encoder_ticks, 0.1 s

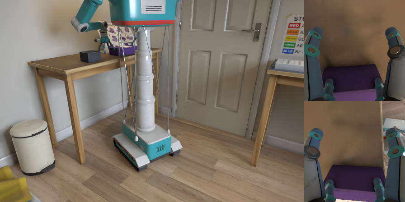R joints 42 42 -57 88 -119 73 87, 465 -228 858, 7 13 -99, -78 63 2, 126, tips 0 -73 123, 73 0 123, 0 68 125, -74 0 124. L joints 39 27 -55 91 -132 82 110, 427 116 854, 6 -13 -99, 62 78 -7, 126, tips 0 73 123, 73 0 123, 0 -75 123, -71 0 124. Torso joints 571. Base. Camera -1329 834 1133, 76 -52 -38, -56 -83 0
2525,2530,1398,3049,689,2877,3032,126,0,-73,123,73,0,123,0,68,125,-74,0,124,2494,2357,1424,3081,548,2983,3297,126,0,73,123,73,0,123,0,-75,123,-71,0,124,571,0,0,2048

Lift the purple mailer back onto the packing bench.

2531,2519,1404,3062,699,2882,3033,126,0,-73,123,73,0,123,0,93,111,-92,0,109,2506,2344,1429,3084,561,2987,3304,126,0,73,123,72,0,122,0,-97,107,-92,0,112,547,0,0,2048
